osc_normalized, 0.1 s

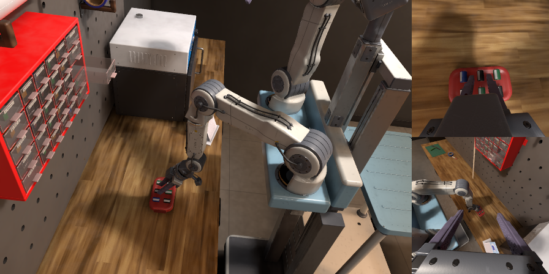R 508 -261 776, 42 54 -73, 79 -61 -1, 80. L 709 -23 58, 53 -10 -84, 0 -99 12, 28. Camera 581 851 1129, -2 -75 -66, -99 -6 10

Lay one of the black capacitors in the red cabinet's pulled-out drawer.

[0.000, 0.000, 0.000, 0.000, 0.000, 0.000, -1.00, 0.002, -0.005, -0.023, 0.000, 0.000, 0.000, 0.29]
